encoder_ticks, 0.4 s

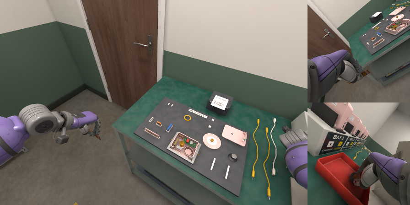R joints 31 38 -8 53 -15 -80 99, 361 -638 33, -7 -28 -96, -24 -93 29, 8, tips 15 31 124, 16 62 126, 7 45 63, -10 44 55. L joints 17 69 -26 116 58 -46 7, 393 282 134, 1 0 -100, -88 48 0, 0, tips 15 -40 124, 23 -53 125, 6 -54 125, -10 -43 56. Torso joints 526. Base. Head 5 45. Camera 101 6 625, 71 6 -70, 8 -100 0
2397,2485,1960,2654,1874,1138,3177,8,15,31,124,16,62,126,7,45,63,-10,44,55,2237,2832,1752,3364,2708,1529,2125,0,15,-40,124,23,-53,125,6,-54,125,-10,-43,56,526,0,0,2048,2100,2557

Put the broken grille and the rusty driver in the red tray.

2397,2485,1960,2655,1874,1137,3177,10,15,30,124,16,63,126,7,45,63,-10,44,55,2237,2832,1752,3364,2708,1529,2125,0,17,-55,118,22,-45,122,5,-46,121,-10,-43,56,526,0,0,2048,2100,2557
